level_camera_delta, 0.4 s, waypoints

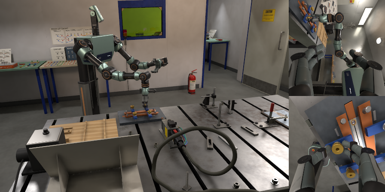R -10 640 1563, 0 100 0, -18 0 -98, 28, tips 0 -23 144, 12 21 146, -12 23 147. L 60 413 1905, -52 4 -86, -8 -100 0, 64, tips 0 41 146, 12 -40 147, -12 -40 147. Base. Camera 707, -1 34 94, 100 4 0

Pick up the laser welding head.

R499499501500501500496t500503502i500501501m500494500 L500500500500500500499t500499500i500500500m500500500 B500500500
